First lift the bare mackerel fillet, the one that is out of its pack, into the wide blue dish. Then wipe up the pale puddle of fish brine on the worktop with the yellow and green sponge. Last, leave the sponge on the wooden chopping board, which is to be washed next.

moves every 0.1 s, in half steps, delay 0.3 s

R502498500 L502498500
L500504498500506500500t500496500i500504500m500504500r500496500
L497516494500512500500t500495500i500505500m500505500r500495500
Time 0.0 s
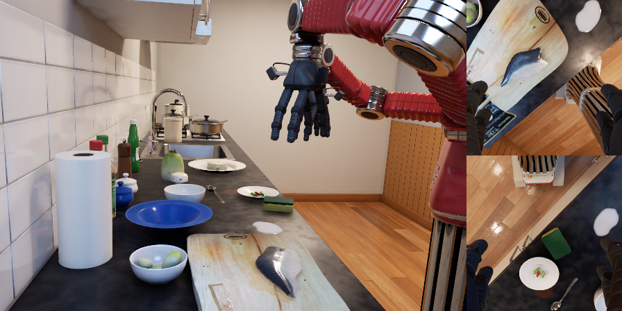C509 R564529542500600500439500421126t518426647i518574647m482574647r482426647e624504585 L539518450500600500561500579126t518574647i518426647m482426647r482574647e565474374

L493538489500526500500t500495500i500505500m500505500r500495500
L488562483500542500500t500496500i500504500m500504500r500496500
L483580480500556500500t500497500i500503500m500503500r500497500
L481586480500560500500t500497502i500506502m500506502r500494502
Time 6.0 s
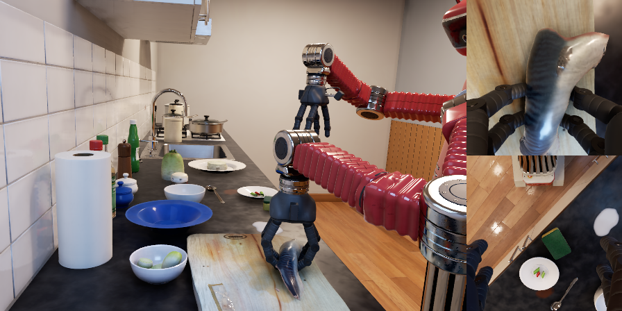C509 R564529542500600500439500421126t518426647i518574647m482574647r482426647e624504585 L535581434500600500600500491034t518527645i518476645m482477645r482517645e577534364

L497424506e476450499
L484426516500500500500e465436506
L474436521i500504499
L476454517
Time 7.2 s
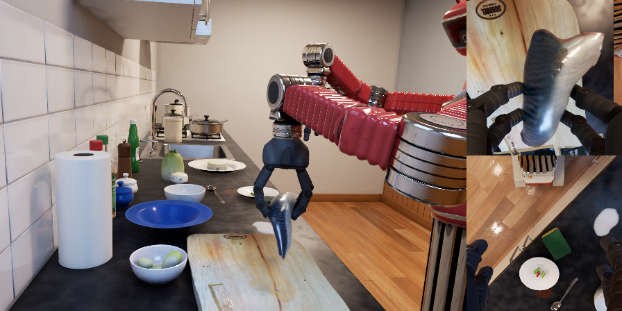C509 R564529542500600500439500421126t518426647i518574647m482574647r482426647e624504585 L530557438500600500600500491046t518532647i518469647m482469647r482524648e566515366

hold
hold
L502496500
hold
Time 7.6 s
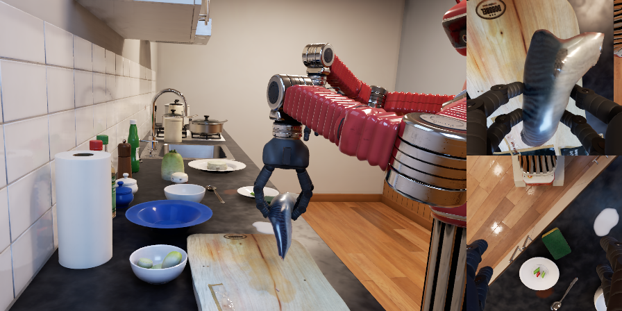C509 R564529542500600500439500421126t518426647i518574647m482574647r482426647e624504585 L530557438500600500600500491046t518532647i518469647m482469647r482524648e566515366

hold
hold
Le499514504
hold
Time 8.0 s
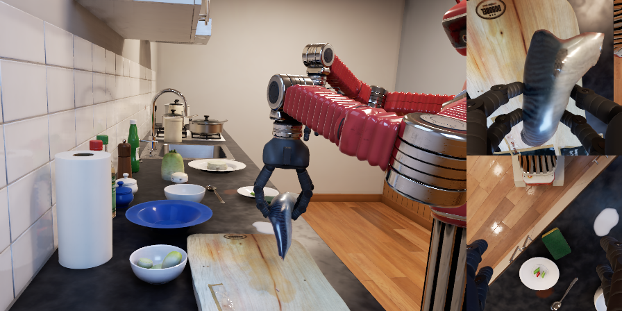C509 R564529542500600500439500421126t518426647i518574647m482574647r482426647e624504585 L530557438500600500600500491046t518532647i518469647m482469647r482524648e566515366

Le497528508
hold
L502496500e499532506
Le499536508
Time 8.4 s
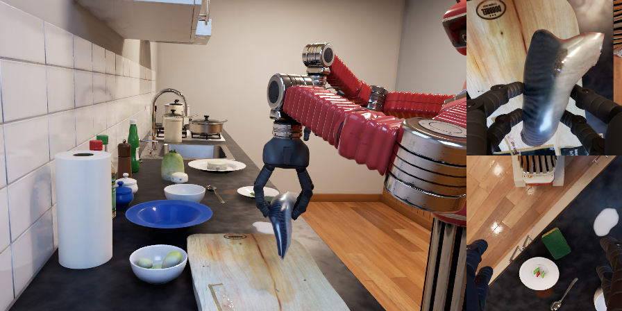C509 R564529542500600500439500421126t518426647i518574647m482574647r482426647e624504585 L530557438500600500600500491046t518532647i518469647m482469647r482524648e566518367

Le497542512
Le496544517
Le498540514
hold
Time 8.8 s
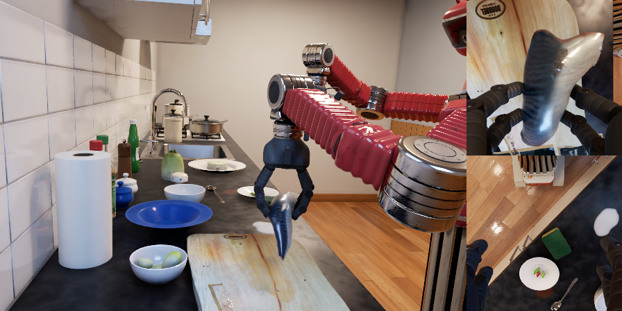C509 R564529542500600500439500421126t518426647i518574647m482574647r482426647e624504585 L530557438500600500600500491046t518532647i518469647m482469647r482524648e566525369

hold
hold
R504498501 L495496507500496500500
R506498503e507490509 L485496512500494500500e488460497
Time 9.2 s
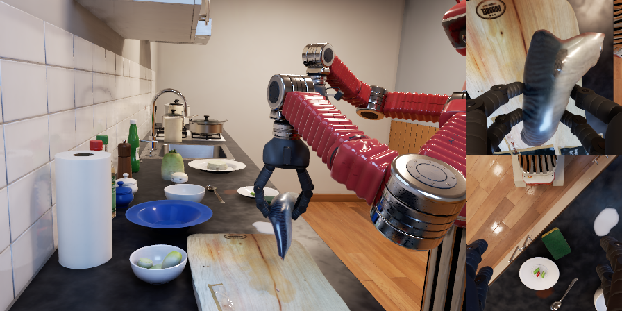C509 R564529542500600500439500421126t518426647i518574647m482574647r482426647e624504585 L530557438500600500600500491046t518532647i518469647m482469647r482524648e565530371

R507498505e510486513 L480496517502492500500e487452496
R509496507e507490509 L478498521502490502500
R509496505e507496509 L478498521502488502500
R509498507e509496511 L478496519502488502500e483472510
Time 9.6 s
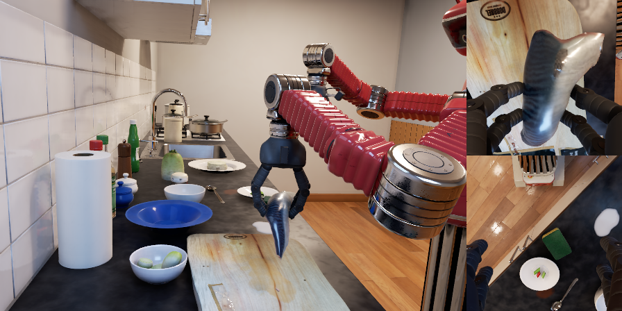C509 R565529542500600500439500421126t518426647i518574647m482574647r482426647e626503587 L527557440500600500600500495046t518532647i518469647m482469647r482524648e563524371

R509498509e510494513 L474496521502486502500e479514525
R511496509e512490513 L469496526502486502500e472540538
R513498508e514488514 L465498530502484502500e469550546
R513498508e512488513 L464498533502484502500
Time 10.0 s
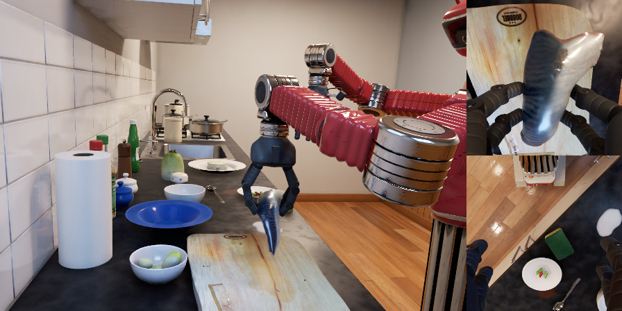C509 R566529544500600500439500421126t518426647i518574647m482574647r482426647e627501589 L522557445499600501600501505046t518532647i518469647m482469647r482524648e559518373

R513496510e516486516 L462498535502482502500
R520496518e523482523 L447498547502476502500e462534567
R527496527e534476532 L431498563502468504500e453516578
R534496532e541472535 L420496572502464504500e451492579
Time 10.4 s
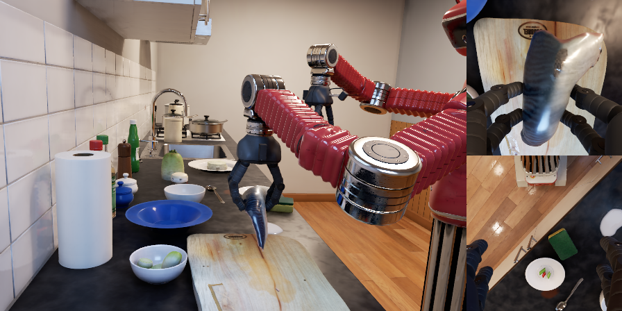C509 R569529546500600500439500421126t518426647i518574647m482574647r482426647e630499592 L515557451498600502599501516046t518532647i518469647m482469647r482524648e553528383

R536498534e545472535 L420498572502462504500e455480576
R540498533e549472534 L418498571505462505500e459474576
R540496533e550470532 L418498571505462505500e463466575
R541496535e552472530 L418498571505462505500e466468583
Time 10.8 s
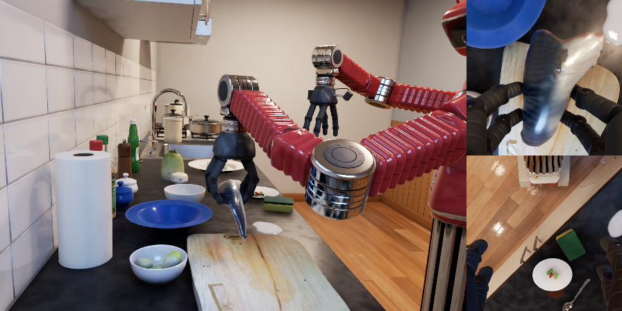C509 R576529553500600500439500421126t518426647i518574647m482574647r482426647e638493599 L497558467497600503591502542046t518532647i518469647m482469647r482524648e543528400

R541496537e552474528 L418496571505462505500e471478592
R541498537e548488526 L418498571505462505500
R541498535e548498526 L418502571505462505500
R539496536 L425514566503466506500
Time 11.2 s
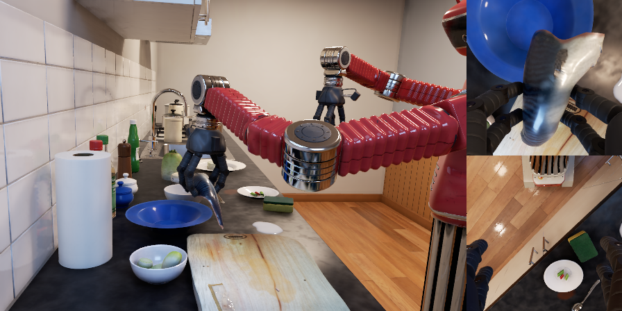C509 R584529561500600500439500421126t518426647i518574647m482574647r482426647e649488605 L479558481494600504576502565046t518532647i518469647m482469647r482524648e536523418

R538496534 L436528556502472504500
R536496530 L454548538502482504500
R534498528 L472564522502490504500
R529496525 L485568508
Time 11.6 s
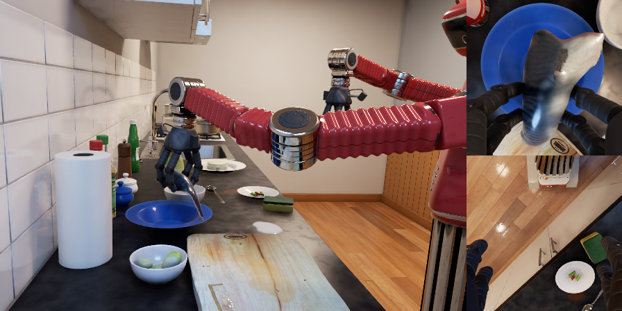C509 R590529567500600500439500421126t518426647i518574647m482574647r482426647e658488610 L466561493492600503561502579046t518532647i518469647m482469647r482524648e534518441

R527496521 L490566503
R523496519 L496554500
R520498516 L500542502
R515498510 L502526500
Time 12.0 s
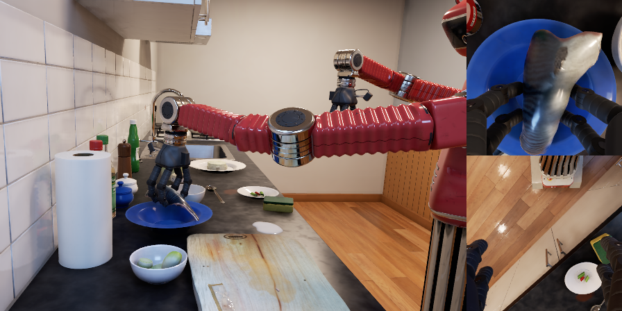C509 R597529574500600500439500421126t518426647i518574647m482574647r482426647e665489614 L461576497491599504557502582047t518532647i518469647m482469647r482524648e535521449

R511496505 L502520498
L502510498
hold
hold
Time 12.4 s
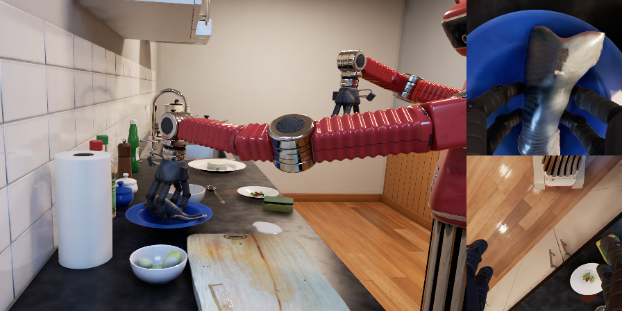C509 R599529576500600500439500421126t518426647i518574647m482574647r482426647e669490615 L461582497490599504557502582047t518532647i518469647m482469647r482524648e536524449

hold
hold
hold
L500496498
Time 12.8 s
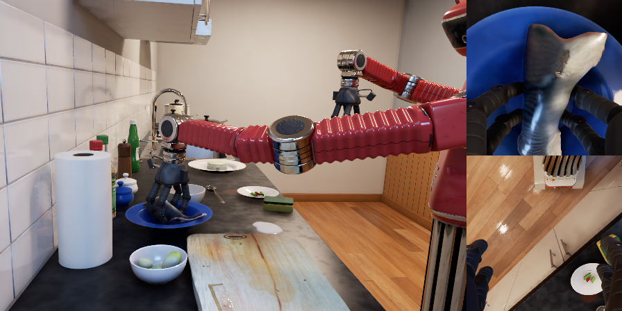C509 R599529576500600500439500421126t518426647i518574647m482574647r482426647e669490615 L461583497490599504557502582047t518532647i518469647m482469647r482524648e536524449

R504494498 L500494498
L502494498
hold
hold
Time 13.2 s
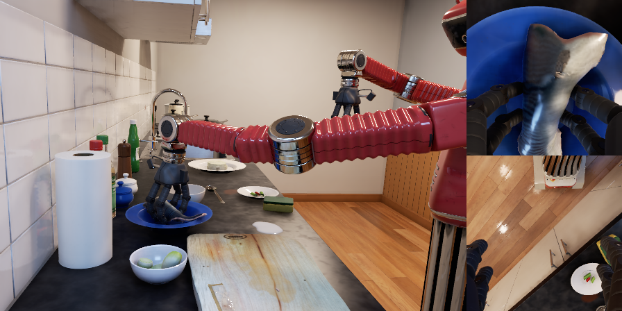C509 R599529576500600500439500421126t518426647i518574647m482574647r482426647e669490615 L461583497490599504557502582047t518532647i518469647m482469647r482524648e536524450

hold
L502494500t500499500i500501500m500502500r500498499
L502492500t500508500i500492500m500492500r500511500
Lt500518500i500481500m500481500r500525500
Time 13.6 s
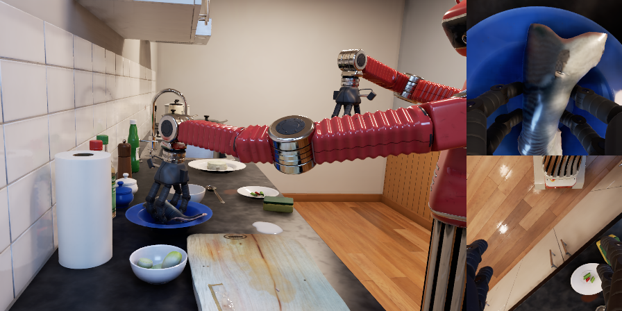C509 R600529576500600500439500421126t518426647i518574647m482574647r482426647e669489615 L461582497490599504557502582047t518532647i518469647m482469647r482524648e536524449

L502490498t500519499i500481499m500481499r500526499
L502486498t500514499i500484499m500484499r500521498
L502484500t500511499i500493499m500493499r500510498
L502484502t500508499r500503499
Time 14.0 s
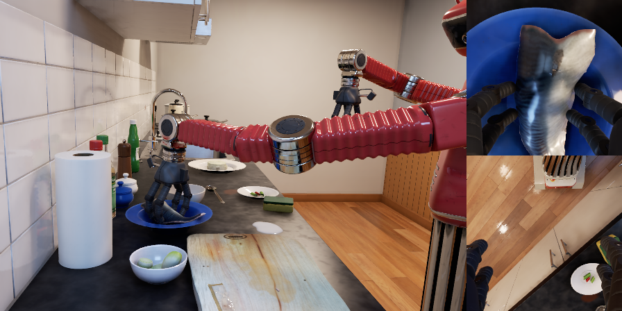C509 R600529576500600500439500421126t518426647i518574647m482574647r482426647e669489615 L461581497490599504557502582078t518547647i518452647m482453648r482545648e535524449

L502484502
hold
L502494498t500498500
Lt500496501
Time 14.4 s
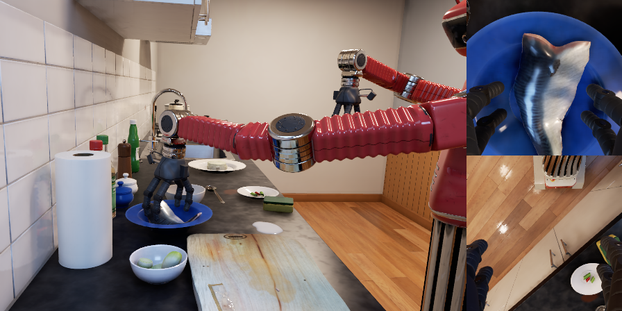C509 R600529576500600500439500421126t518426647i518574647m482574647r482426647e669489615 L461579497490599504557502582097t518558646i518446646m482446647r482555646e535523449

Lt500496501
L502494500
L502484500
L500468500
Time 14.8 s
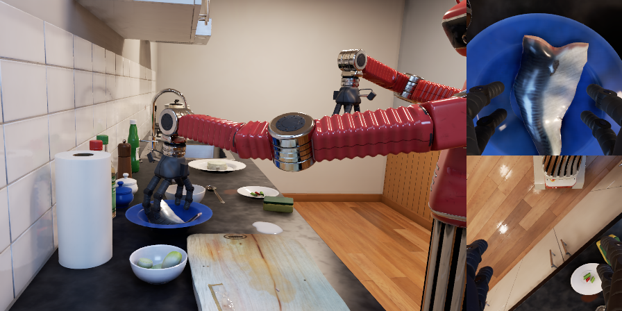C509 R600529576500600500439500421126t518426647i518574647m482574647r482426647e669489615 L461578497490599504557502582094t518555647i518446646m482446647r482554646e535523449

L502442498
L506418501
L524412511500496498500
L546426527500492498500
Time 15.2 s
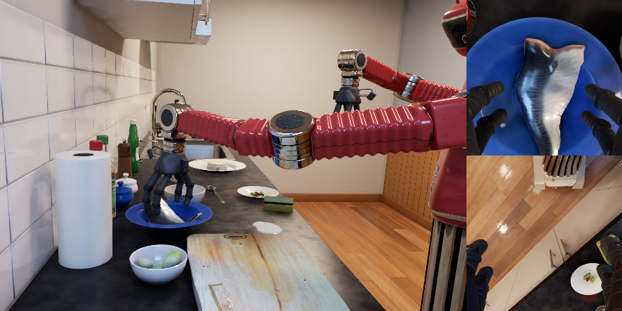C509 R600529576500600500439500421126t518426647i518574647m482574647r482426647e669489615 L461573497490599504557502582093t518554647i518446646m482446647r482554646e535520448

L570456544500486498500
L587484554500484496500e503530496
L598502561499482494500
L598504562499482494500
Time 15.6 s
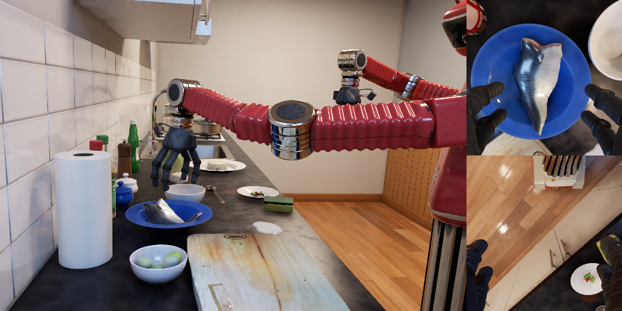C509 R600529576500600500439500421126t518426647i518574647m482574647r482426647e669489615 L469558502490599504553502585093t518554647i518446646m482446647r482554646e534517445

L596506563500482496500e503512512
L598504562500482496500e499494512
L598504561499482494500e498480514
L598504561499482494500e500482520
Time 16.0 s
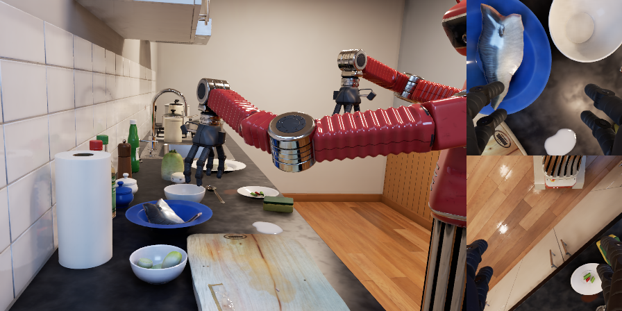C509 R600529576500600500439500421126t518426647i518574647m482574647r482426647e669489615 L489559515493600502542501591093t518554647i518446646m482446647r482554646e535523447

L596504561501482494500e503490526
L598504562501482494500e504490536
L596504561500482496500e507488541
L598504562500482496500
